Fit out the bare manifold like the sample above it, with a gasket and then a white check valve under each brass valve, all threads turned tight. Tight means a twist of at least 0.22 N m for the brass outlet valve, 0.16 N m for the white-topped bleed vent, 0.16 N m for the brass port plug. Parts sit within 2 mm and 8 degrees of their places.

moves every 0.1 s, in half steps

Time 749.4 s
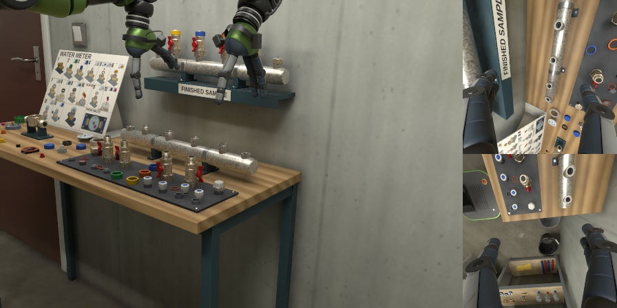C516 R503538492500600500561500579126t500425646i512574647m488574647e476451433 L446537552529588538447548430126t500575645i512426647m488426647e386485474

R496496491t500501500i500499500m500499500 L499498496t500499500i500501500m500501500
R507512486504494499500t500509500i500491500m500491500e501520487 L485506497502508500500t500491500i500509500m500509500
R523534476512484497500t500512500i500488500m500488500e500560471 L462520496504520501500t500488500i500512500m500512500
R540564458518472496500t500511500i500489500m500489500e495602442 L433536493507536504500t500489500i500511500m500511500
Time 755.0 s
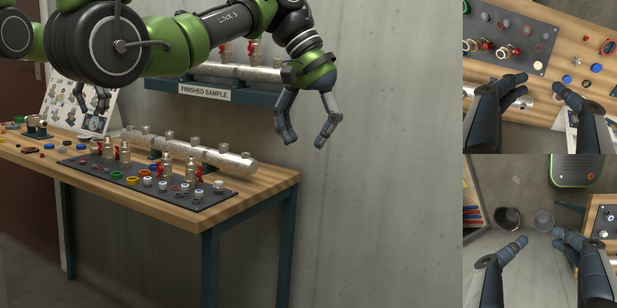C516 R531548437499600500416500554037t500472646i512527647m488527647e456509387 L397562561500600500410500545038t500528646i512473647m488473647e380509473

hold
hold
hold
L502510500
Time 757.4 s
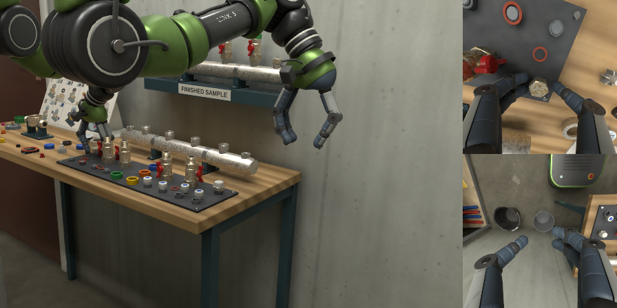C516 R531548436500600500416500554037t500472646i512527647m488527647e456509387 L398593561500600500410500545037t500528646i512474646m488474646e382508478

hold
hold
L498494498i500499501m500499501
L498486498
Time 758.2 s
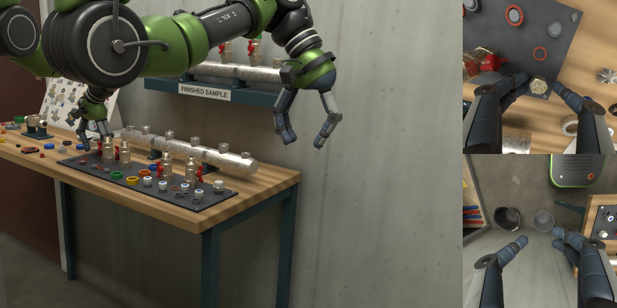C516 R531548437500600500416500554037t500472646i512527647m488527647e456509387 L398591561500600500410500545038t500528646i512473647m488473647e382508477

hold
Lt500495500i500505500m500506500
Lt500488500i500513500m500513500
Lt500487500i500513500m500514500
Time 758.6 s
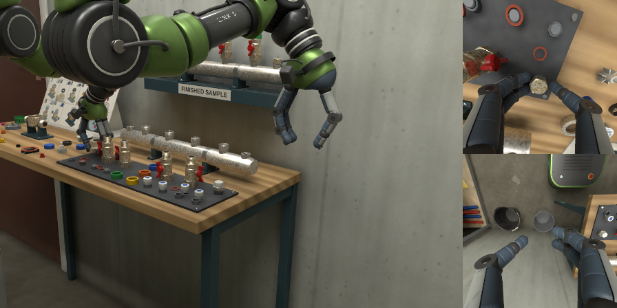C516 R531548437500600500416500554037t500472646i512527647m488527647e456509387 L398591561500600500410500545024t500521646i512480647m488480647e382508477

Lm500509499
Lt500495498i500504498m500504498
Lt500488494i500508495m500509495
Lt500482490i500514493m500515493
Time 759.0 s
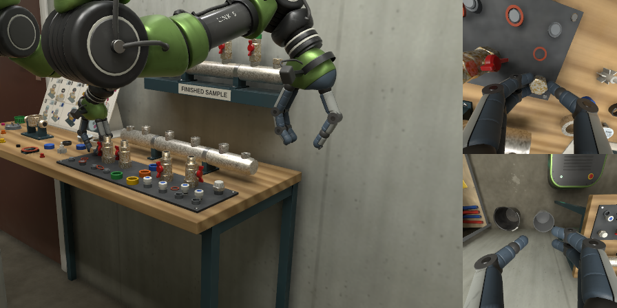C516 R531548437500600500416500554037t500472646i512527647m488527647e456509387 L398591561500600500410500545019t500518645i512482646m488482647e382508477

Lt500482491
L500494498t500482492i500515495m500517494
L500470498
L500444498i500516494m500518493
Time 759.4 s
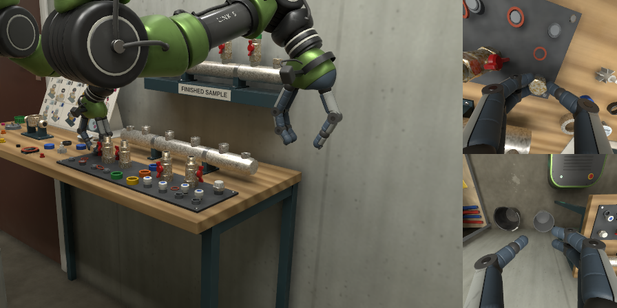C516 R531548437500600500416500554037t500472646i512527647m488527647e456509387 L398588561500600500410500545017t500517644i512483646m488482647e382508477

L500420500502504500500t500482493
L505410497500508500500
L522408489500516500500
L547414479500522500500
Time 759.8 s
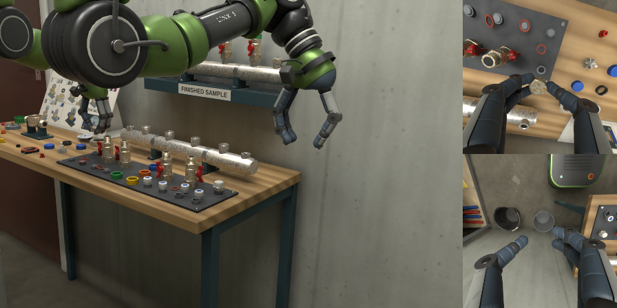C516 R531548437500600500416500554037t500472646i512527647m488527647e456509387 L400574560500600500413500550017t500517644i512483646m488482647e381509473

L575434469500526500500
L599456459500528500500
L615476455500530500500
L624490449500530498500
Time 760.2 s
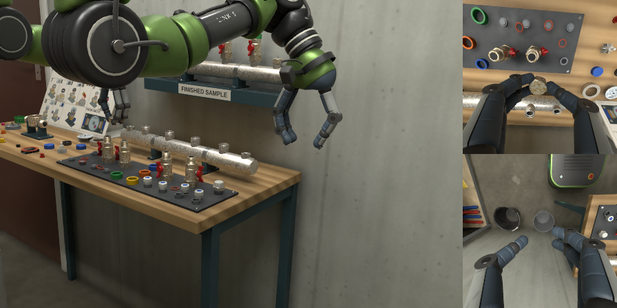C516 R531548437500600500416500554037t500472646i512527647m488527647e456509387 L417566553499600501423499564017t500517644i512483646m488482647e382509471

L628494450500530498500
L628498448500530498500
L628498448498532498500
L628498448500532498500
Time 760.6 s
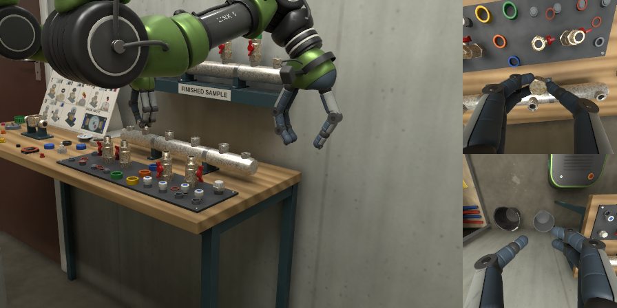C516 R531548437500600500416500554037t500472646i512527647m488527647e456509387 L440566545500600500436500577017t500517644i512483646m488482647e386508472

L628498448500532498500
L628498448500532498500
L628498448500532500500
L628496448500532500500
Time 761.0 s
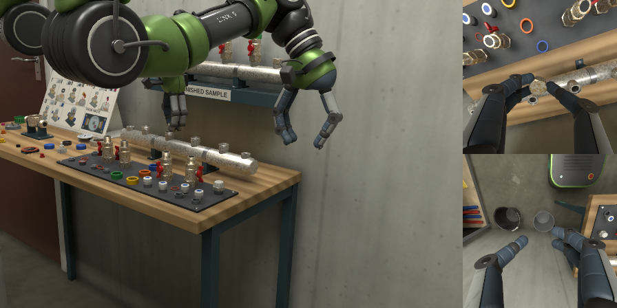C516 R531548437500600500416500554037t500472646i512527647m488527647e456509387 L462566536500600501452499588017t500517644i512483646m488482647e396506475

L628496448500532498500
L628498448500530498500
L628498450500530498500
L626496449500530498500
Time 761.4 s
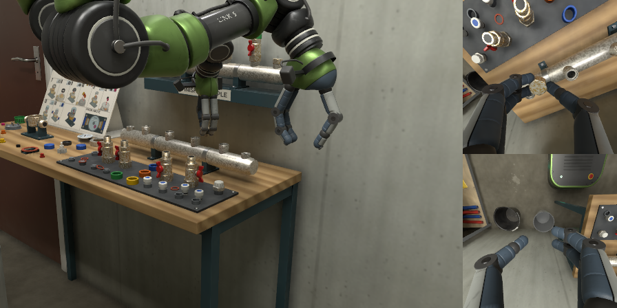C516 R531548436500600500416500554037t500472646i512527647m488527647e455509387 L484566528500600501469499595017t500517644i512483646m488482647e409502476

L626496449500526498500
L620496450500522498500
L601496458
L577496468
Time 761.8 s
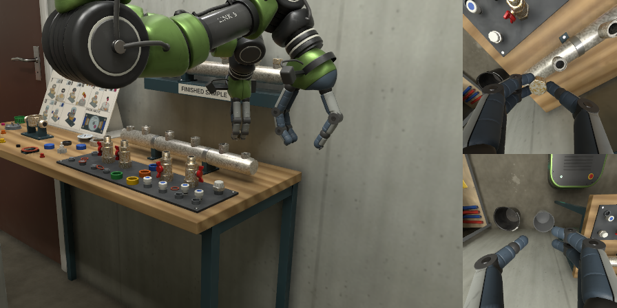C516 R531548436499600500416500554037t500472646i512527647m488527647e455509387 L504566520500600500480500598017t500517644i512483646m488482647e425494477

L543496482
hold
L502498498
hold
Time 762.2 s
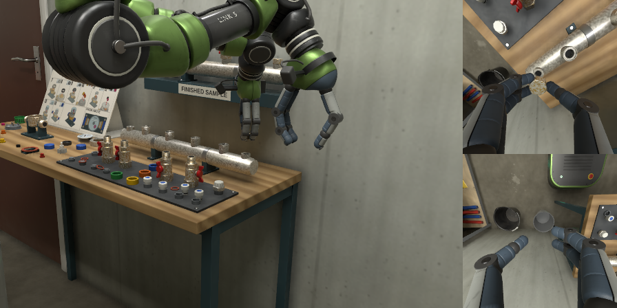C516 R531548436499600500416500554037t500472646i512527647m488527647e455509387 L509566518500600500480500598017t500517644i512483646m488482647e431490477

hold
hold
hold
hold
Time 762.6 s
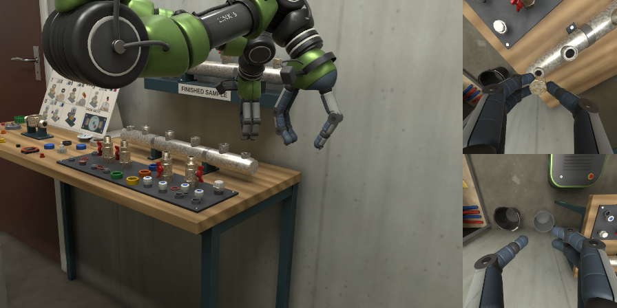C516 R531548436499600500416500554037t500472646i512527647m488527647e455509387 L509566518500600500480500598017t500517644i512483646m488482647e431490477

L497498503
hold
hold
hold
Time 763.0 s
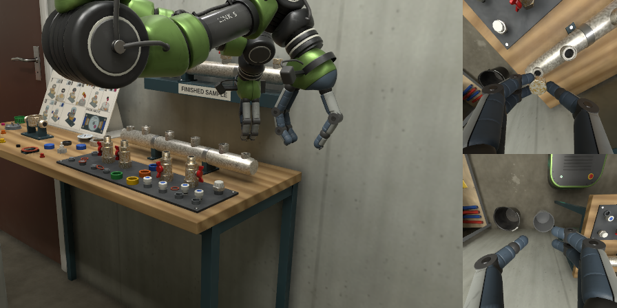C516 R531548436499600500416500554037t500472646i512527647m488527647e455509387 L509566518500600500480500598017t500517644i512483646m488482647e431490477

Lm500519492
hold
hold
hold
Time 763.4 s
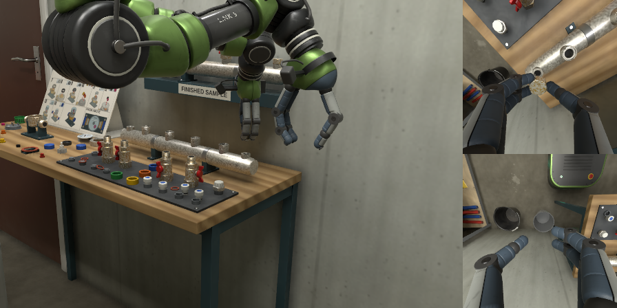C516 R531548436499600500416500554037t500472646i512527647m488527647e455509387 L509566518500600500480500598017t500517644i512483646m488482646e431490477

hold
L495512497
L494526493
L494536493
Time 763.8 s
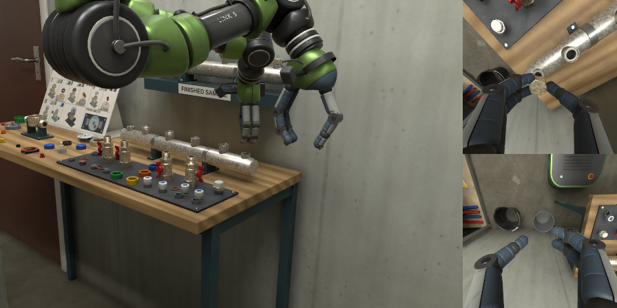C516 R531548436499600500416500554037t500472646i512527647m488527647e455509387 L508569518500600500480500598017t500517644i512483646m488482646e431490477

L495538495
L498534498
L498526498500508500500
L500514500498548500500
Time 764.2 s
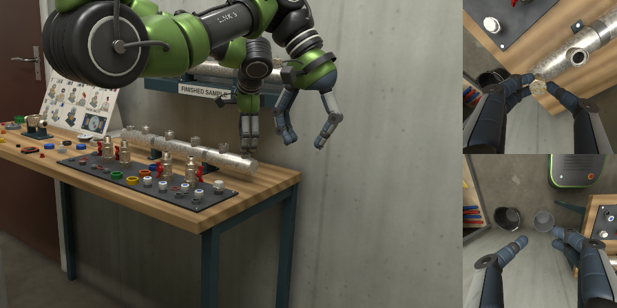C516 R531548436499600500416500554037t500472646i512527647m488527647e455509387 L508574518500600500483500599017t500517644i512483646m488482646e433488478

L498506498498594500500
L496500501500626500500
L498496500502632498500
L498496500503600497500
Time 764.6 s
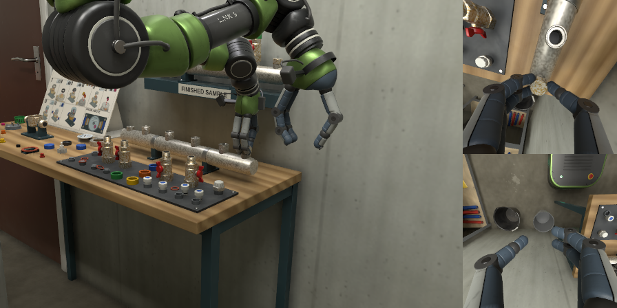C516 R531548437499600500416500554037t500472646i512527647m488527647e455509387 L509575517499600499550501587017t500518645i512485646m488483646e422496476

hold
L496496501502520498500
hold
hold
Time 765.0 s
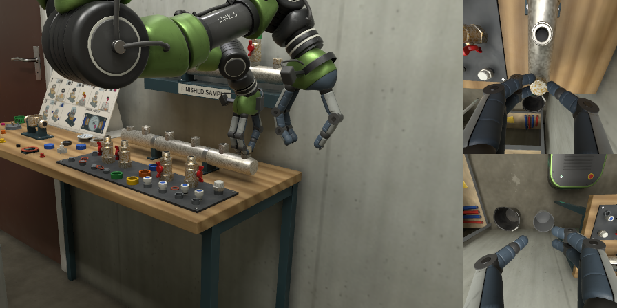C516 R531548436499600500416499554037t500472646i512527647m488527647e455509387 L509575517500600500563500578017t500518645i512485646m488483646e418498476

hold
Lt500488496i500508497m500511496
Lt500498500i500501500m500502500
Lt500501500i500499500m500499500
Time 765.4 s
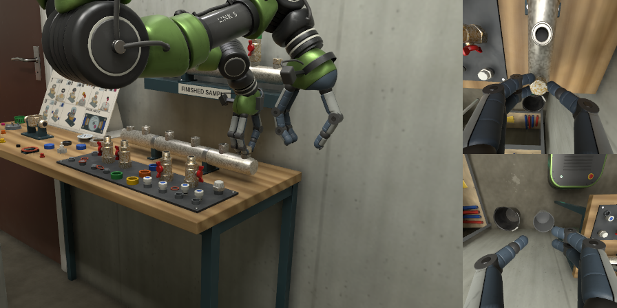C516 R531548436499600500416500554037t500472646i512527647m488527647e455509387 L509575518500600500563500578018t500519645i512484646m488483646e418498476

Lt500502500i500498500m500498500
Lt500503499i500497499m500497499
L498498500t500506500i500493500m500494500
Lt500513500i500486500m500485499
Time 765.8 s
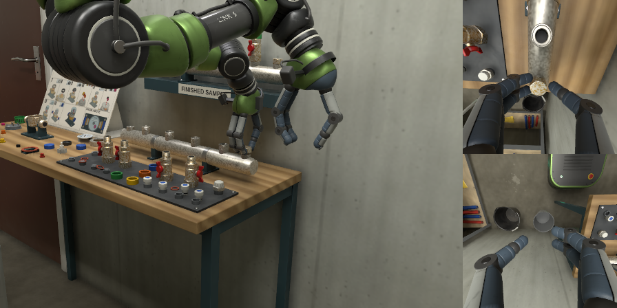C516 R531548436499600500416500554037t500472646i512527647m488527647e455509387 L509575518500600500562500578028t500524645i512479646m488478646e418498476

Li500487501m500488500
hold
hold
Li500498500
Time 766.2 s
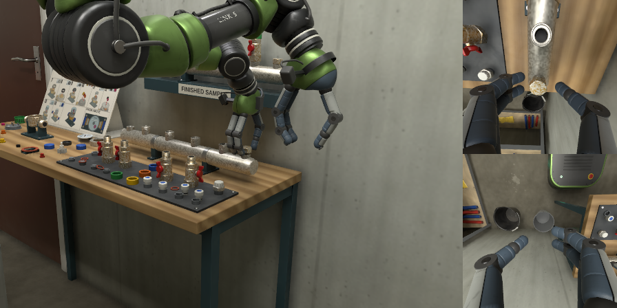C516 R531548436499600500416500554037t500472646i512527647m488527647e455509387 L509575518500600500562500578048t500534645i512468647m488467646e418498476

hold
L492498494500494500500
L480496484500480500500
L479496472500466502500
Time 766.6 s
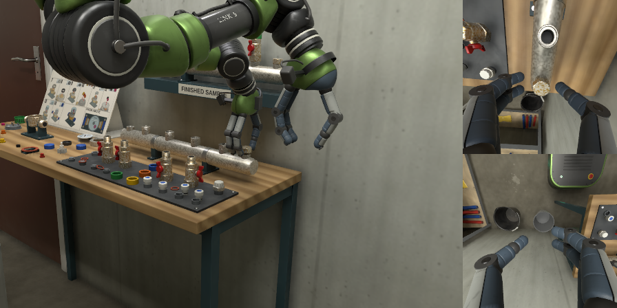C516 R531548436499600500416500554037t500472646i512527647m488527647e455509387 L507575516500600500557500582049t500534645i512467647m488467646e417498476

L498496466500458502500
L520498461500454500500
L527498455500454500500
L517498451500454500500t500497500
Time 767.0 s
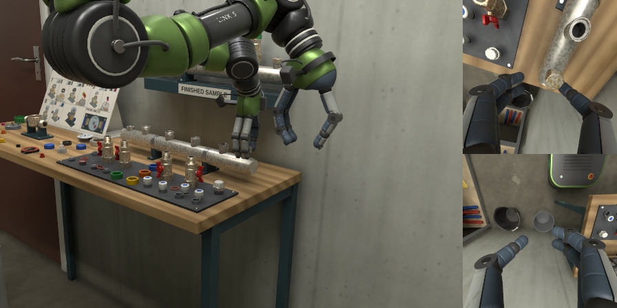C516 R531548437499600500416500554037t500472646i512527647m488527647e455509387 L510575510500600500533500594054t500539646i512467647m488467646e422496473

L499500451500454500500t500495500
L480500459500452500500t500493500
L464502477500452502500t500491499
L451502501499452504500t500491499
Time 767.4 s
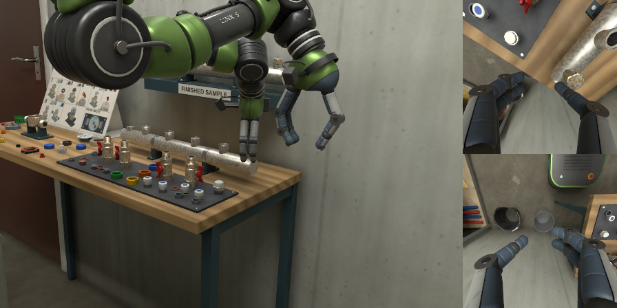C516 R532548436499600500416499554037t500472646i512527647m488527647e455509387 L509575504500600500508500600046t500531645i512467647m488467646e425495471

L459502526499456502500
L481500541498466500500
L502502547500480500500t500504501
L518502543500490500500t500506501
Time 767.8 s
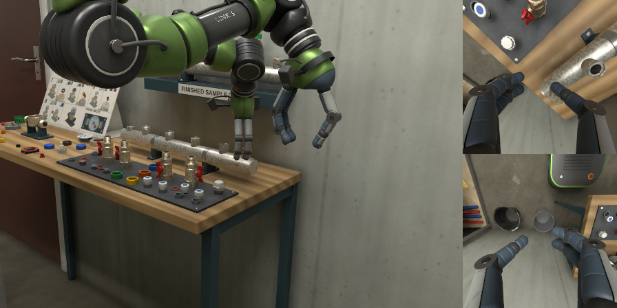C516 R531548436500600500416500554037t500472646i512527647m488527647e455509387 L505575510500600500489500599042t500526644i512467647m488467646e426494473

L534500531t500509502
L545496516t500510502
L550496495t500506501
L538498477
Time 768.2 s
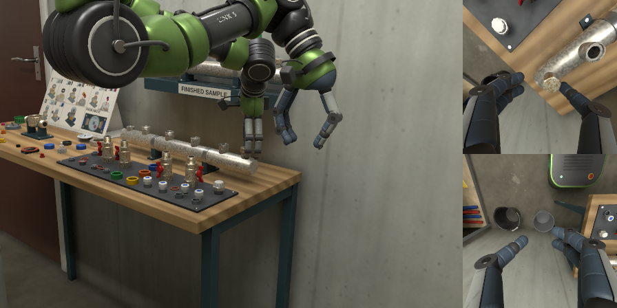C516 R531548437499600500416500554037t500472646i512527647m488527647e456509387 L512575512500600500487500599055t500539646i512467647m488467646e435487476

L522498462t500498499
L504498454t500496499
L481498455t500493499
L463498463t500491499
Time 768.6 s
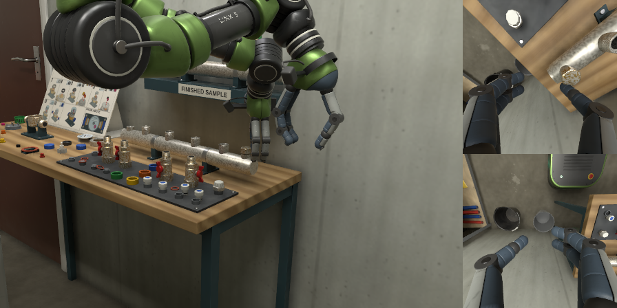C516 R532548436499600500416499554037t500472646i512527647m488527647e455509387 L515575506501600500489500599055t500540646i512467647m488467646e437486473

L443500482t500490499
L437502504t500494499
L453502527
L475502543t500502501
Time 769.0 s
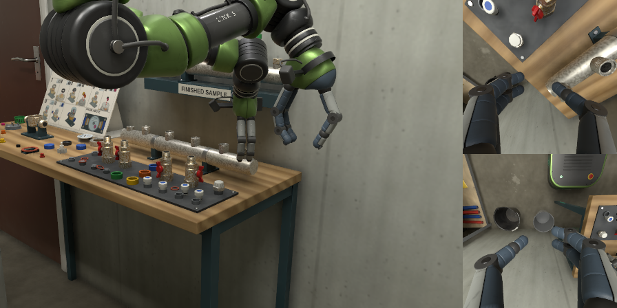C516 R531548436500600500416500554037t500472646i512527647m488527647e455509387 L506575506500600500488500599043t500527644i512467647m488467646e427493472

L499504548t500505501
L518502541t500507502
L535500529t500510502
L548498512t500510502
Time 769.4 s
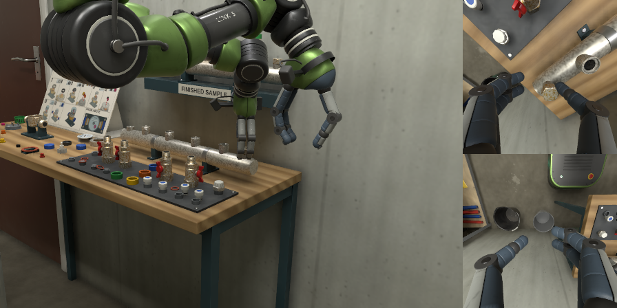C516 R531548437500600500416500554037t500472646i512527647m488527647e456509387 L507575513500600500487500599051t500536646i512467647m488467646e430491475

L547498491
L533498474
L518498461
L500498455t500495499
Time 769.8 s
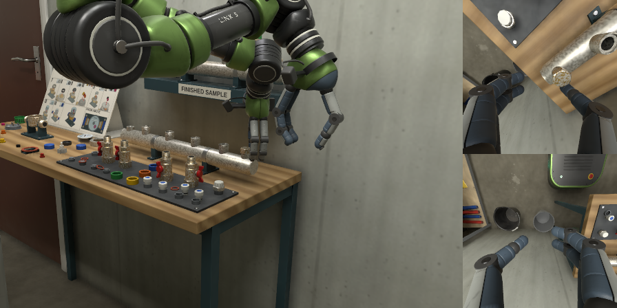C516 R532548437499600500416499554037t500472646i512527647m488527647e455509387 L514575509500600500488500599057t500542646i512467647m488467646e438484475

L480498455t500493499
L461500464t500490499
L441500485t500489499
L431502506t500492499
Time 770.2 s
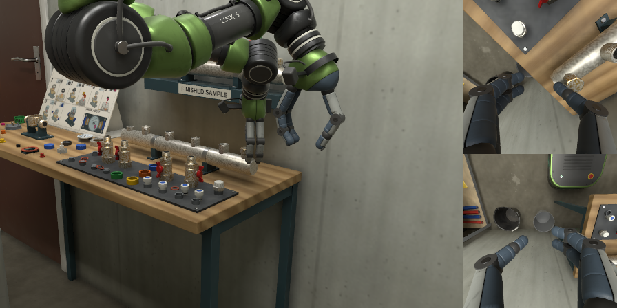C516 R532548436499600500416499554037t500472646i512527647m488527647e455509387 L510575504500600500489500599045t500529645i512467647m488467646e431490471

L451502530
L477502544t500503500
L502502547t500505500
L521502540t500507501
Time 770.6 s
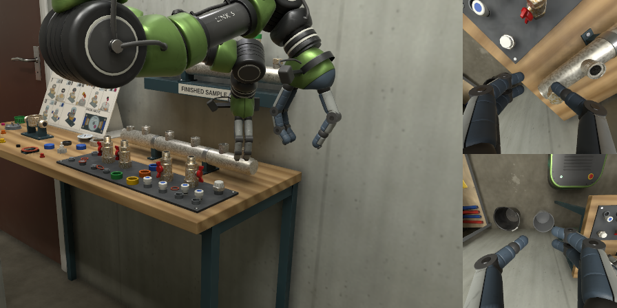C516 R531548436500600500416500554037t500472646i512527647m488527647e455509387 L505575510499600500488500599041t500526644i512467647m488467646e427493473

L537500526t500508501
L542496521500496498500t500512502
L539494528501484496500t500516503
L531494538501474494500t500518503
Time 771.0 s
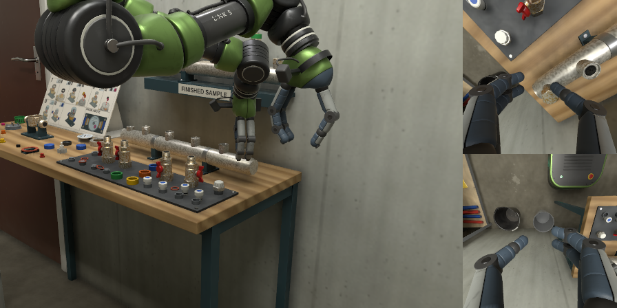C516 R530547436500600500416500554037t500472646i512527647m488527647e455509387 L506576513498600500480499598044t500528644i512467647m488467646e434488476

L523494540499470496500t500518503
L505500530498474500500t500509501
Lt500497500
Lt500493499
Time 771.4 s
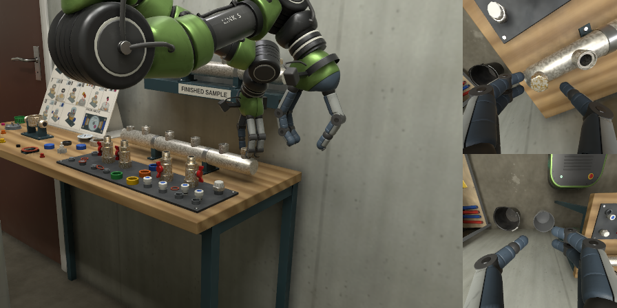C516 R533548437499600500416499554037t500472646i512527647m488527647e456509387 L510576518499600500467500594055t500540646i512467647m488467646e440482480

hold
hold
L496498501t500498500
hold
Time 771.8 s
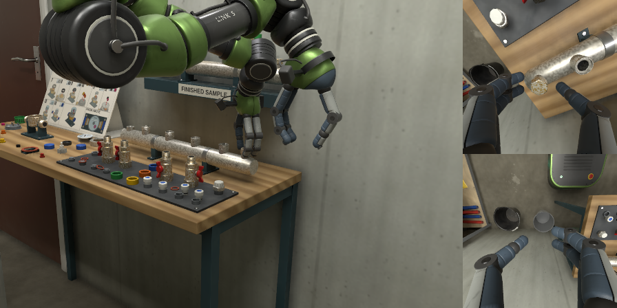C516 R531548436500600500416500554037t500472646i512527647m488527647e455509387 L508575517500600500467500594050t500535645i512467647m488467646e439482479

hold
Lt500498500i500502500m500502500
Lt500490500i500511500m500510500
Lt500488500i500512500m500511500
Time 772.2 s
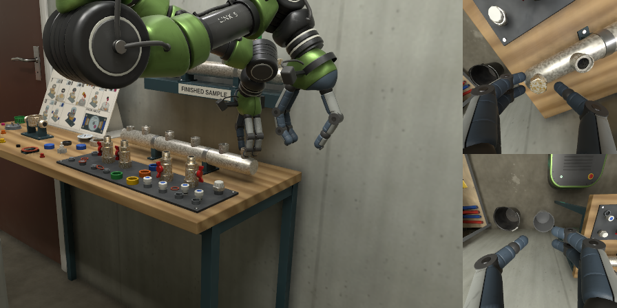C516 R531548436499600500416500554037t500472646i512527647m488527647e455509387 L509576518500600500467500594040t500529645i512472647m488472646e439482480

Lt500488500i500512500m500511500
Lt500488500i500512500m500511500
Lt500489500i500511500m500511500
Lt500497499i500503499m500502499
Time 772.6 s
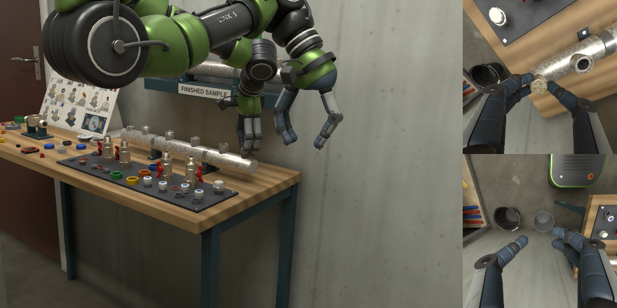C516 R531548436499600500416500554037t500472646i512527647m488527647e455509387 L508575517500600500467500594019t500518646i512482648m488481647e439482480

Lt500489494i500508495m500508496
Lt500480489i500516492m500516493
Lt500477488i500518492m500519492
Lt500477489i500518493m500520492
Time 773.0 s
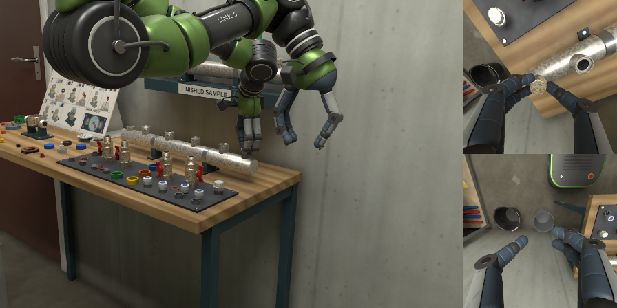C516 R531548437499600500416500554037t500472646i512527647m488527647e455509387 L508576518500600500467500594017t500516644i512484646m488481646e439482480

L500496498500520500500
L500496500500546500500
L500496500500566500500
L500496500502576498500
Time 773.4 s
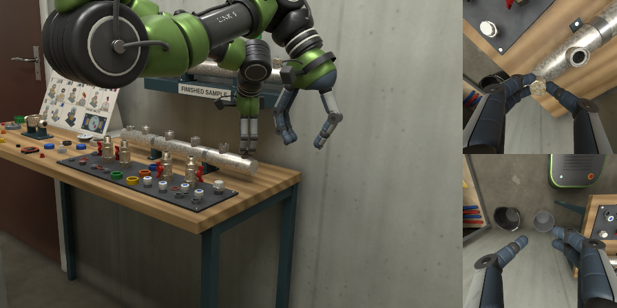C516 R531548436499600500416500554037t500472646i512527647m488527647e455509387 L508576518499600499492501600015t500516644i512486645m488482646e434487478

L502496500502578498500
L498498498500498500500
L500498498
Li500514494m500520492
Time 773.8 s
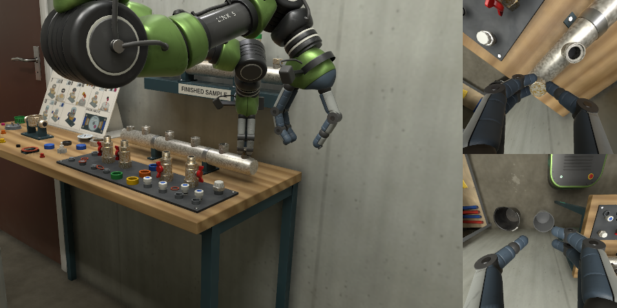C516 R531548436500600500416500554037t500472646i512527647m488527647e455509387 L508576518499600499498501600014t500516644i512487645m488481646e431490478

hold
hold
L503496497502518498500
L505494497501536496500i500512495m500521492
